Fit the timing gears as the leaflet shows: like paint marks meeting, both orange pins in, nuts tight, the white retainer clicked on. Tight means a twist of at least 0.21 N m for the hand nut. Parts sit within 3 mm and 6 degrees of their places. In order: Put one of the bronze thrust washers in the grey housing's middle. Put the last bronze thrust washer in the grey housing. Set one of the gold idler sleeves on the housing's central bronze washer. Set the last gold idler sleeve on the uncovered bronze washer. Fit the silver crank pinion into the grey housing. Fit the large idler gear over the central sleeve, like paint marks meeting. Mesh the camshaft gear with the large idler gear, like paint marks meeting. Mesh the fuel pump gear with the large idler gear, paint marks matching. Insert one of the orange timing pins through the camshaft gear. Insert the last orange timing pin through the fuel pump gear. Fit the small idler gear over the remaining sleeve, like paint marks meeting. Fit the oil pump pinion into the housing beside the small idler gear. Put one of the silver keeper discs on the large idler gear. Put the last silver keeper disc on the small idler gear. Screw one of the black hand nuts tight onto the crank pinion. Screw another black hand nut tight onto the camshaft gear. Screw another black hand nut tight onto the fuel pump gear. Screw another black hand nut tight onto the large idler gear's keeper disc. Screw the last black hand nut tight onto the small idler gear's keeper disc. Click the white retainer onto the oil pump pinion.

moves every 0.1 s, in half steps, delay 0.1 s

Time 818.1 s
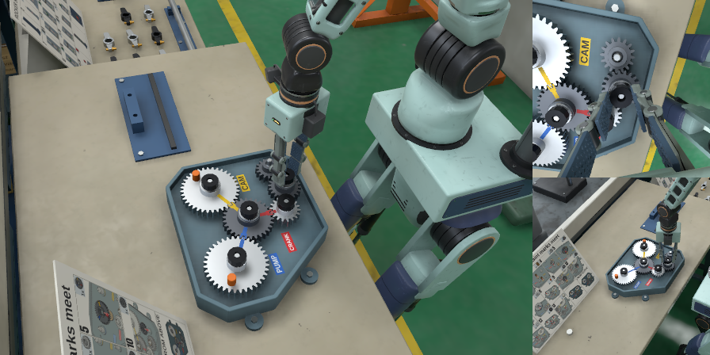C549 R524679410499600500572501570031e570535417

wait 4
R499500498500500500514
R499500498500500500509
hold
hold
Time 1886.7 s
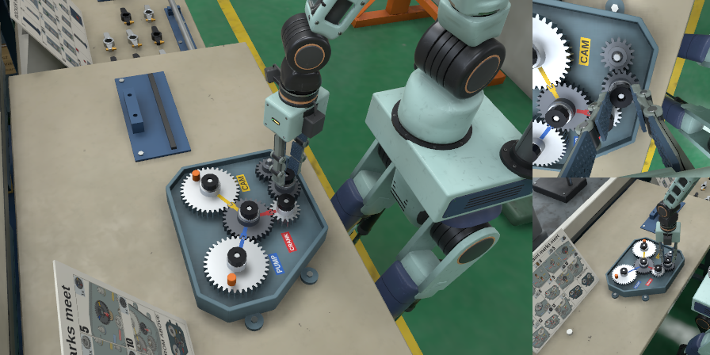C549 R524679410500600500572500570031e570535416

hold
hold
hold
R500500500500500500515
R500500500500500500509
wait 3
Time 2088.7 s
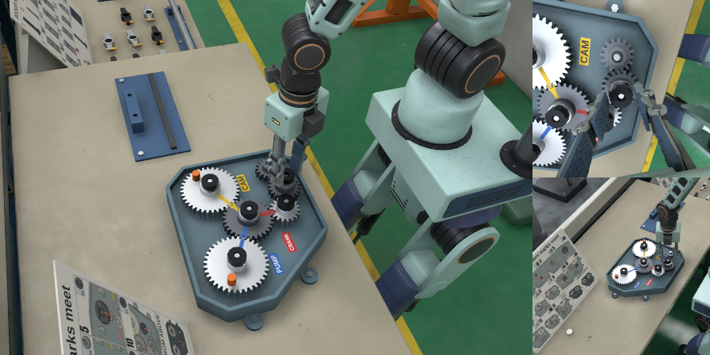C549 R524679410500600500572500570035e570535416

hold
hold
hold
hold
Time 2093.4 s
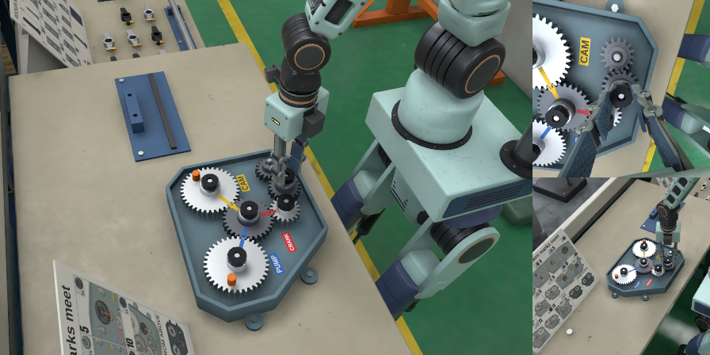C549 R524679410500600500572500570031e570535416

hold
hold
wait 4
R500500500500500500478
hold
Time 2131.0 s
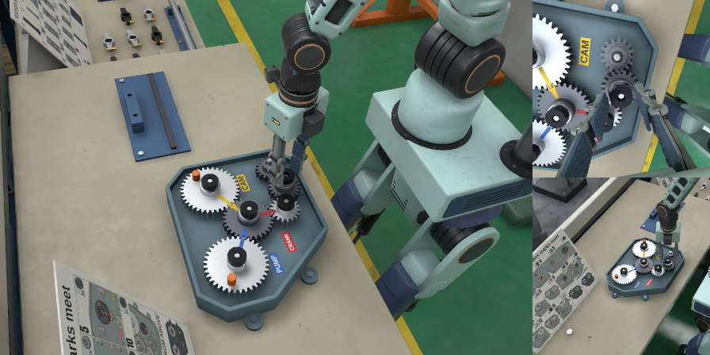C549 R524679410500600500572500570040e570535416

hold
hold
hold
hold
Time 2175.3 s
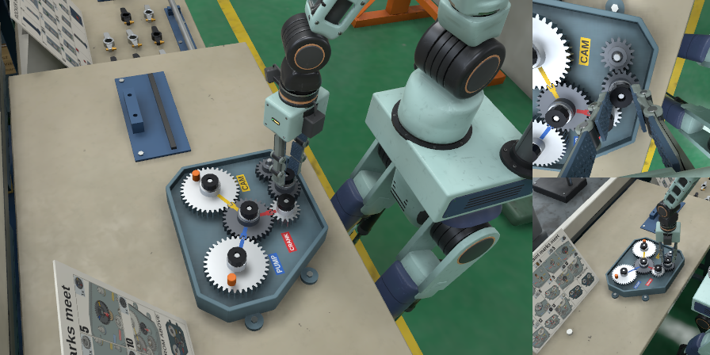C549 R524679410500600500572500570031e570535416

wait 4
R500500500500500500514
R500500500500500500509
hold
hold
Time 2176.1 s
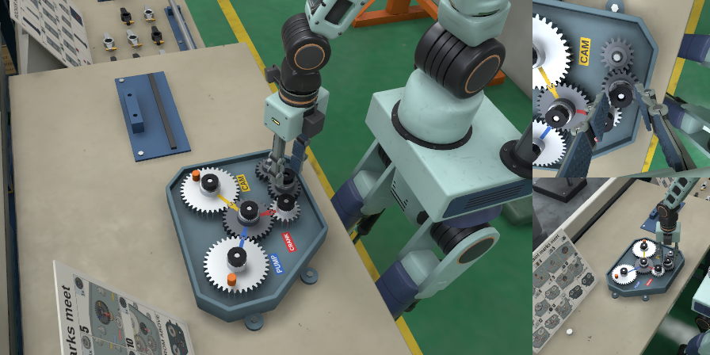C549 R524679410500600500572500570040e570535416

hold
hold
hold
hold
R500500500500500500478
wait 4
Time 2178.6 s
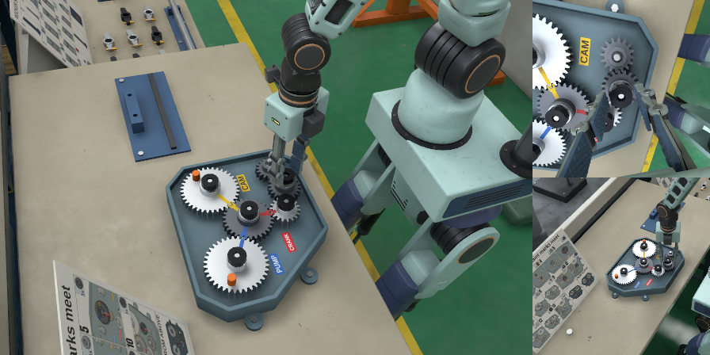C549 R524679410500600500572500570041e570535416

hold
hold
hold
hold
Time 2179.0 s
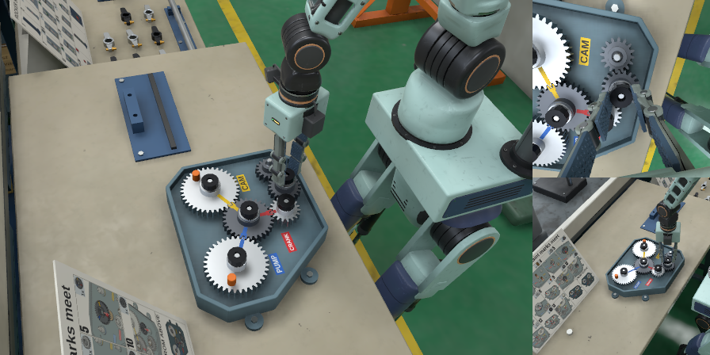C549 R524679410500600500572500570032e570535416

hold
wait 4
R500500500500500500514
R500500500500500500509
hold
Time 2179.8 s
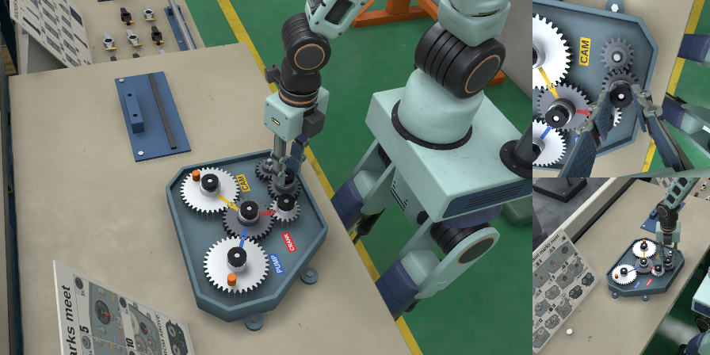C549 R524679410500600500572500570033e570535416

hold
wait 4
R500500500500500500478
hold
hold
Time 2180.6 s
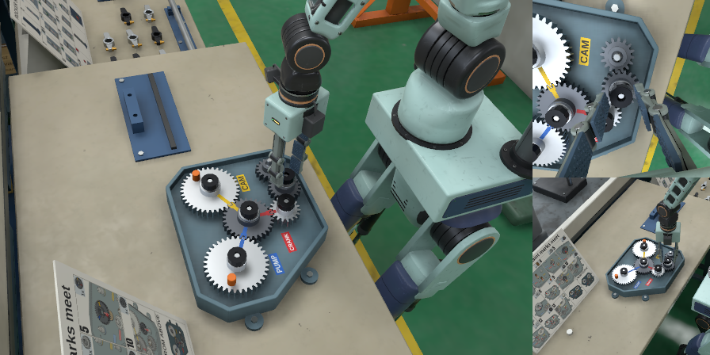C549 R524679410500600500572500570039e570535416

hold
hold
hold
hold
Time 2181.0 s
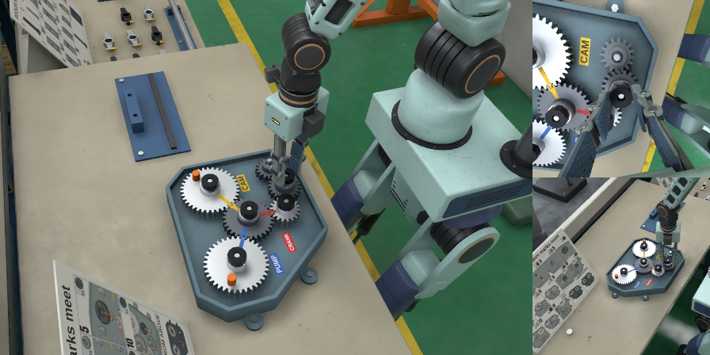C549 R524679410500600500572500570031e570535416

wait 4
R500500500500500500514
R500500500500500500509
hold
hold
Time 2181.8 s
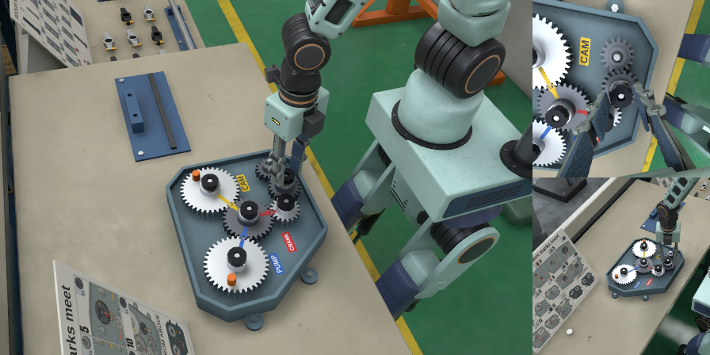C549 R524679410500600500572500570041e570535416

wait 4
R500500500500500500478
hold
hold
hold
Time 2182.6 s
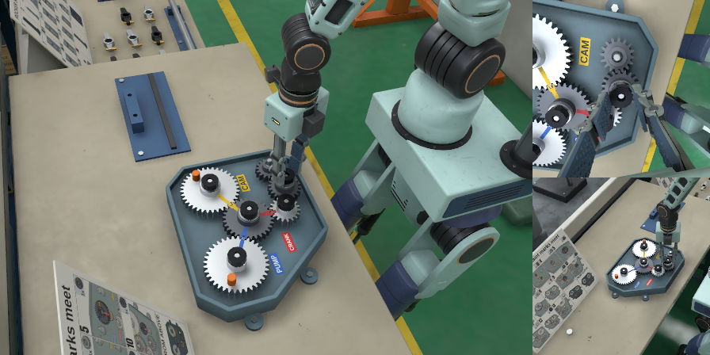C549 R524679410500600500572500570032e570535416

hold
hold
hold
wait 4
R500500500500500500514
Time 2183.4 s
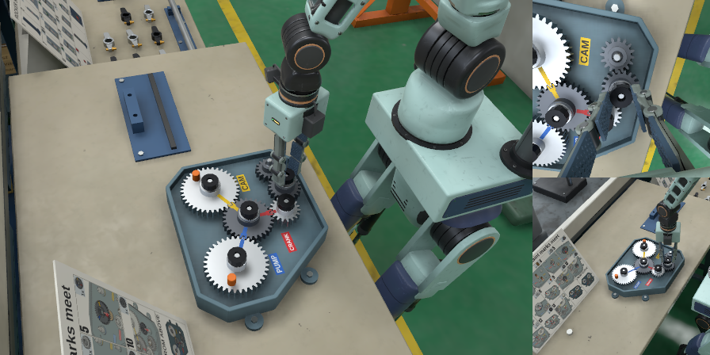C549 R524679410500600500572500570031e570535416

R500500500500500500509
hold
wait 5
R500500500500500500478
hold
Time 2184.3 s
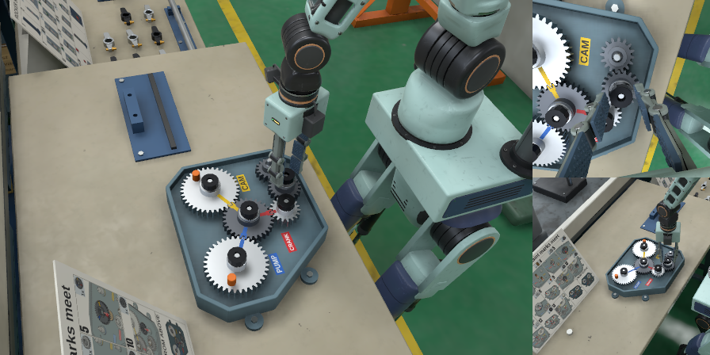C549 R524679410500600500572500570041e570535416

hold
hold
hold
hold
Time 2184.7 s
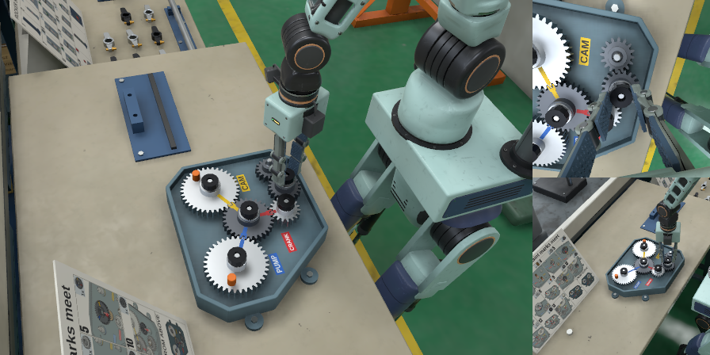C549 R524679410500600500572500570032e570535416

hold
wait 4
R500500500500500500514
R500500500500500500509
hold
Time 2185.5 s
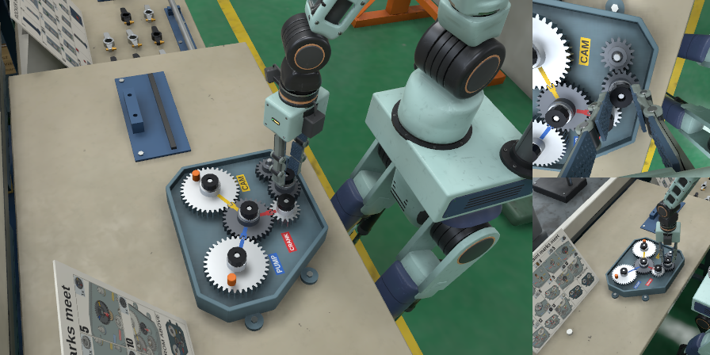C549 R524679410500600500572500570032e570535416

hold
hold
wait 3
R500500500500500500478
hold
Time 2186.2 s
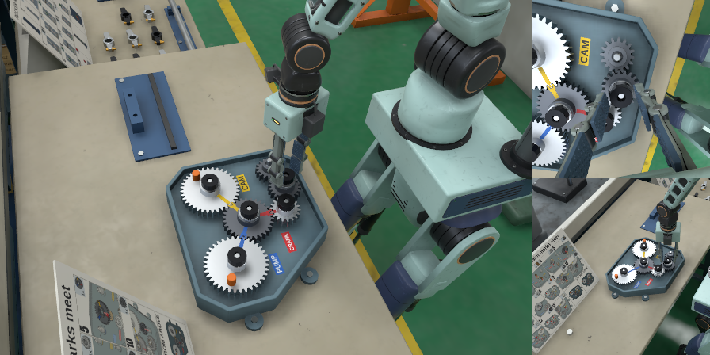C549 R524679410500600500572500570040e570535416

hold
hold
hold
hold
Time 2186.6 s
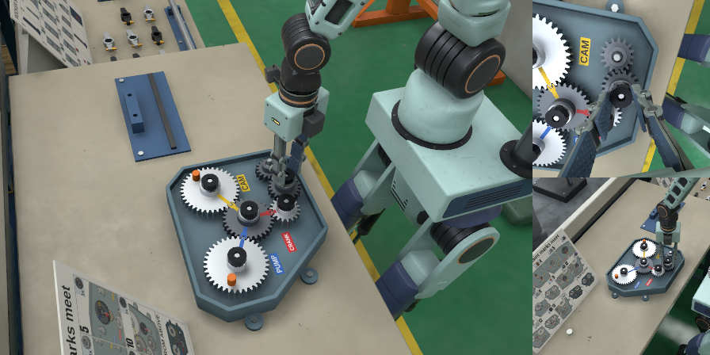C549 R524679410500600500572500570031e570535416

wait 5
R500500500500500500515
R500500500500500500509
hold
hold
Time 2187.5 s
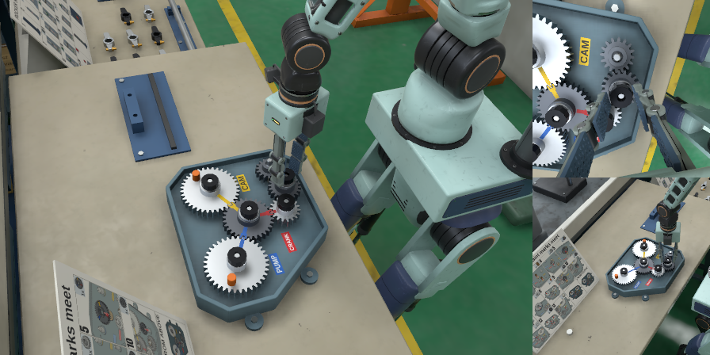C549 R524679410500600500572500570042e570535416

hold
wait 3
R500500500500500500478
hold
hold
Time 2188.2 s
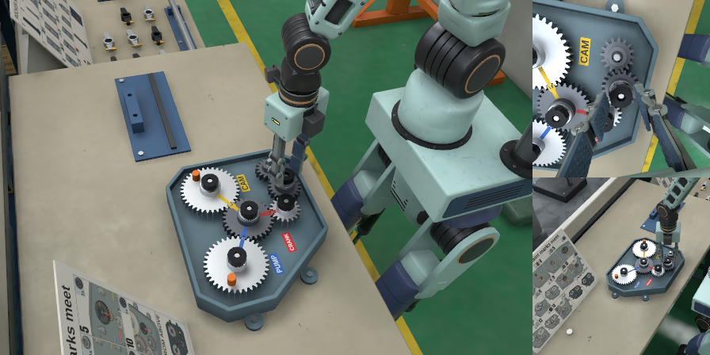C549 R524679410500600500572500570037e570535416

hold
hold
hold
hold
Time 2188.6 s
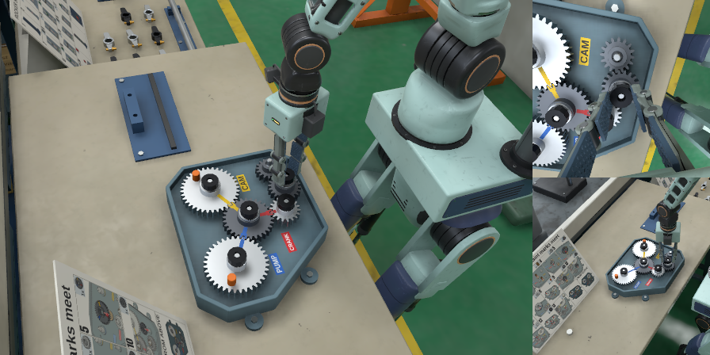C549 R524679410500600500572500570031e570535416

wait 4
R500500500500500500514
R500500500500500500509
hold
hold
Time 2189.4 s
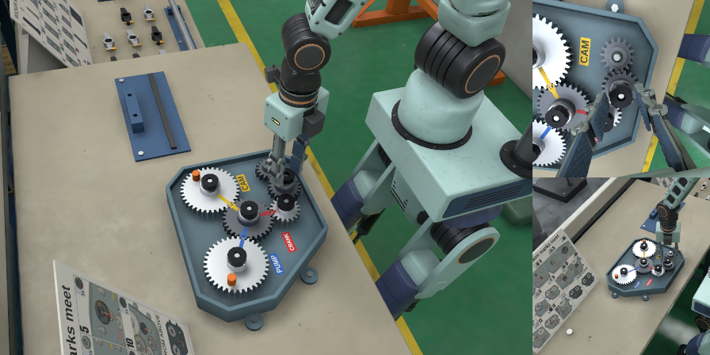C549 R524679410500600500572500570040e570535416

hold
hold
hold
hold
R500500500500500500478
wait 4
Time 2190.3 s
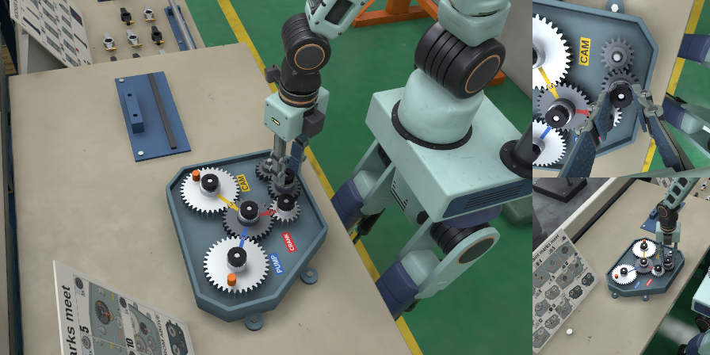C549 R524679410500600500572500570032e570535416

hold
hold
hold
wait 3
R500500500500500500514
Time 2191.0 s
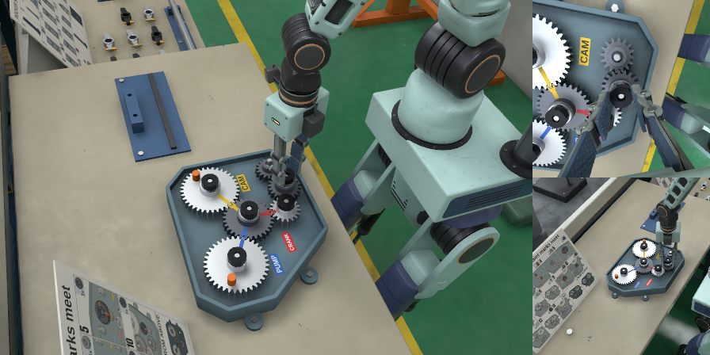C549 R524679410500600500572500570031e570535416

R500500500500500500509
hold
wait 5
R500500500500500500478
hold
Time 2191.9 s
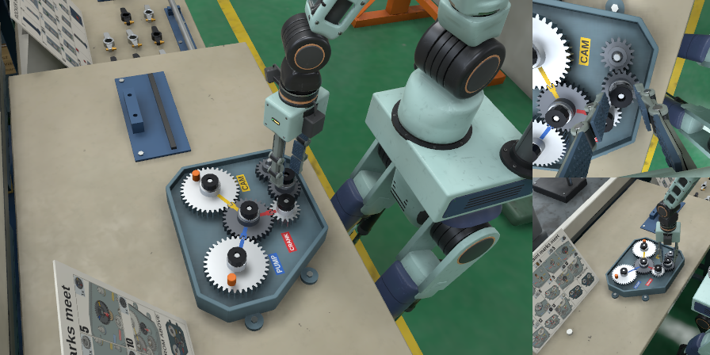C549 R524679410500600500572500570041e570535416

hold
hold
hold
hold
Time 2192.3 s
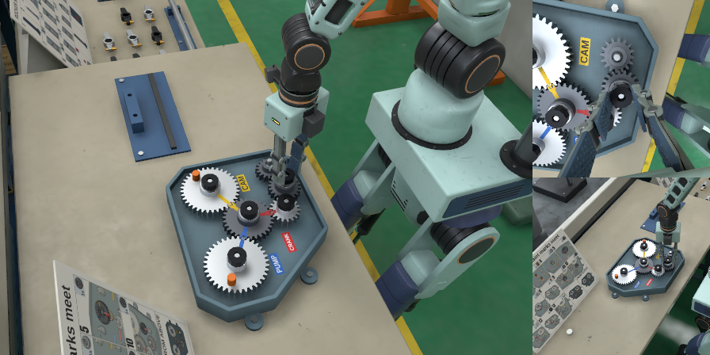C549 R524679410500600500572500570032e570535416

hold
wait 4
R500500500500500500514
R500500500500500500509
hold
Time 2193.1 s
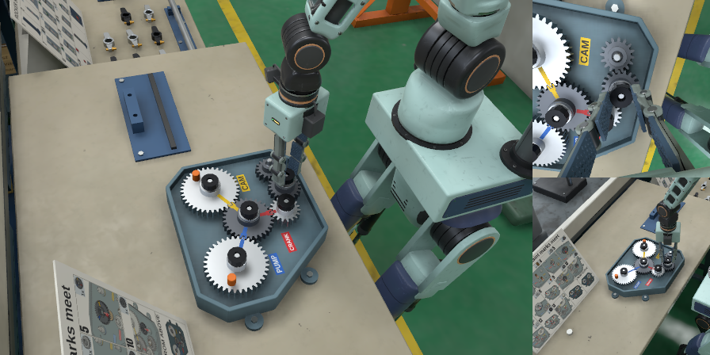C549 R524679410500600500572500570032e570535416

hold
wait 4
R500500500500500500478
hold
hold
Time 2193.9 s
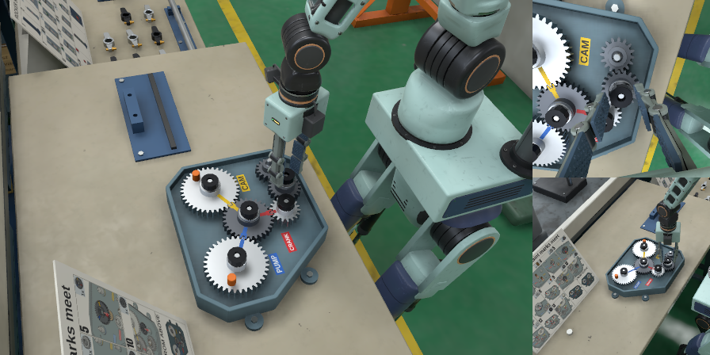C549 R524679410500600500572500570038e570535416

hold
hold
hold
hold
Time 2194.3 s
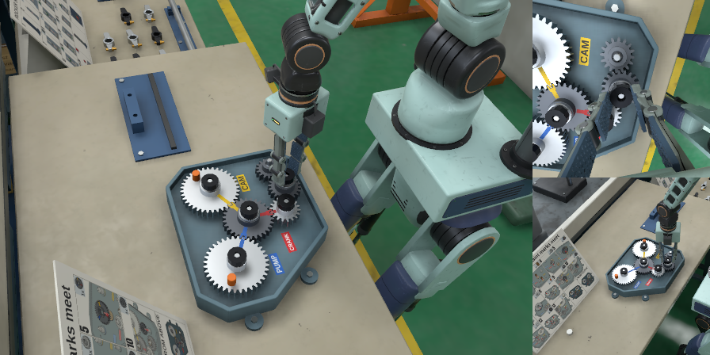C549 R524679410500600500572500570031e570535416

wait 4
R500500500500500500514
R500500500500500500509
hold
hold
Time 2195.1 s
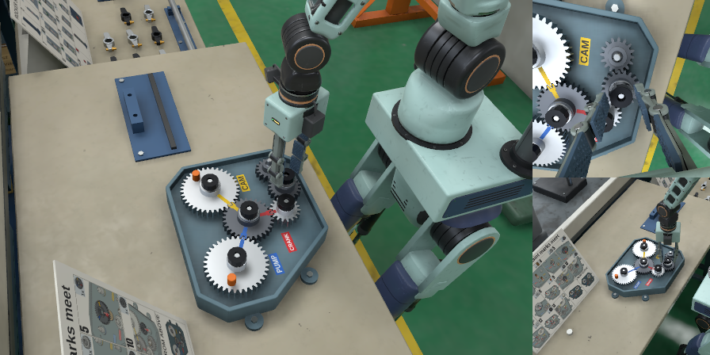C549 R524679410500600500572500570040e570535416

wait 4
R500500500500500500478
hold
hold
hold
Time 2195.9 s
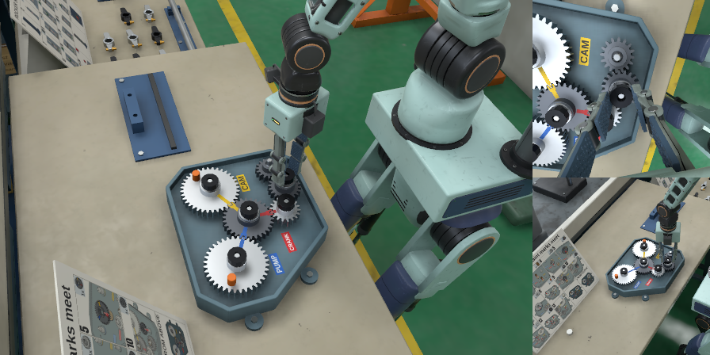C549 R524679410500600500572500570032e570535416

hold
hold
hold
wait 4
R500500500500500500515
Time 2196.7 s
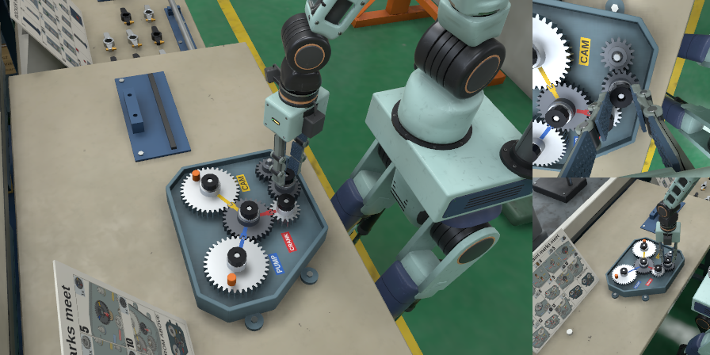C549 R524679410500600500572500570031e570535416

R500500500500500500509
hold
hold
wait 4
R500500500500500500478
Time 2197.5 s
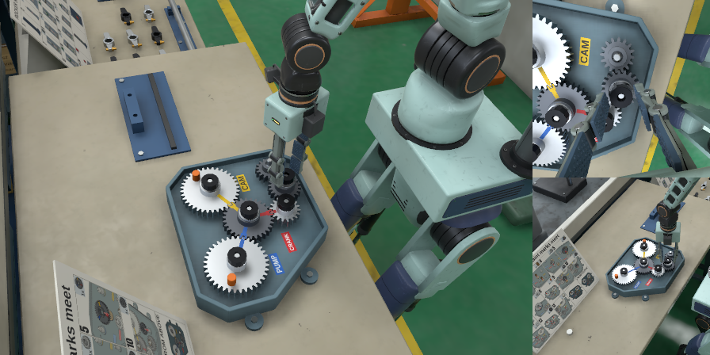C549 R524679410500600500572500570041e570535416

hold
hold
hold
hold
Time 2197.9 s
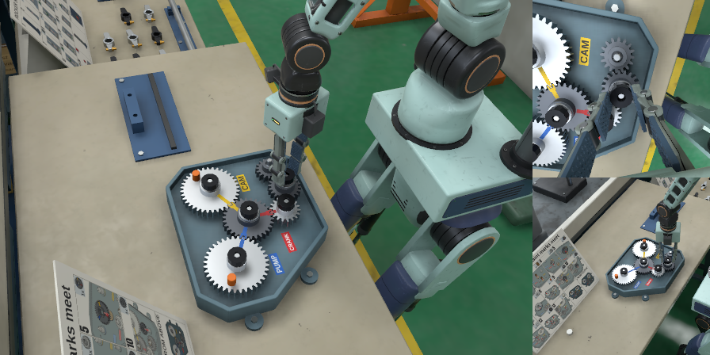C549 R524679410500600500572500570032e570535416

hold
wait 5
R500500500500500500514
R500500500500500500509
hold
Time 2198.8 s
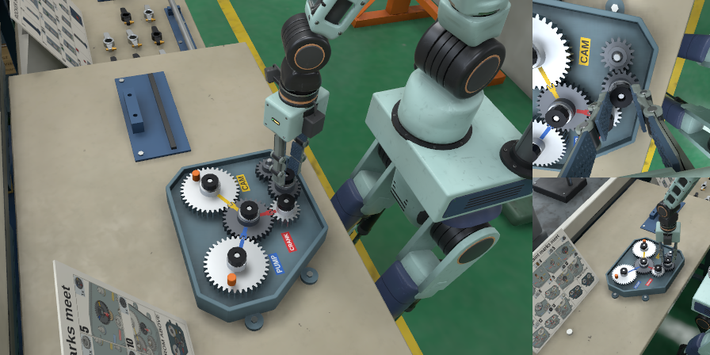C549 R524679410500600500572500570032e570535416

hold
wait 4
R500500500500500500478
hold
hold
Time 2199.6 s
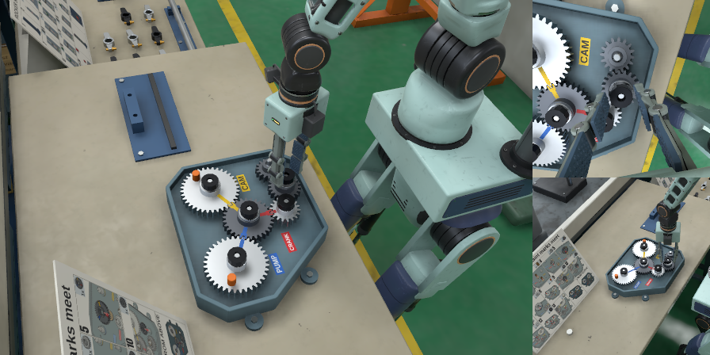C549 R524679410500600500572500570037e570535416

hold
hold
hold
hold
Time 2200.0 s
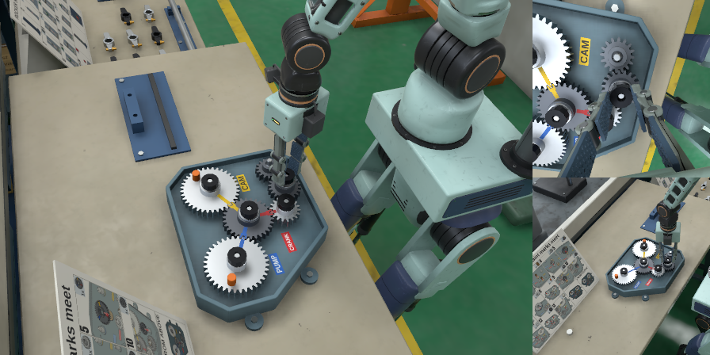C549 R524679410500600500572500570031e570535416

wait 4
R500500500500500500515
R500500500500500500509
hold
hold
